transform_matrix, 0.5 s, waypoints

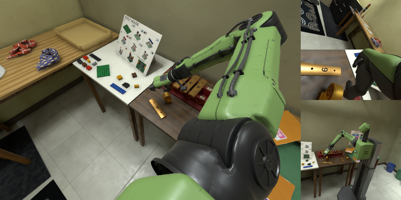R 424 -462 106, 16 -18 -97, 75 67 0, 28, tips 16 17 107, 16 76 108, 6 44 74, -10 40 66. Base. Head -46 53. Camera 102 -54 700, 42 -43 -80, -72 -70 0
matrix: -0.647 0.745 0.161 0.424 0.724 0.667 -0.178 -0.462 -0.240 0.002 -0.971 0.106; gripper: 0.028; thumb: 0.016 0.017 0.107; index: 0.016 0.076 0.108; middle: 0.006 0.044 0.074; ring: -0.010 0.040 0.066
base: 0.000 0.000 0.000
head: -0.801 0.921

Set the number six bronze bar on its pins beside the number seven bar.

matrix: -0.922 0.281 0.268 0.396 0.269 0.960 -0.082 -0.412 -0.280 -0.003 -0.960 0.103; thumb: 0.016 0.016 0.107; index: 0.016 0.077 0.107; middle: 0.006 0.043 0.075
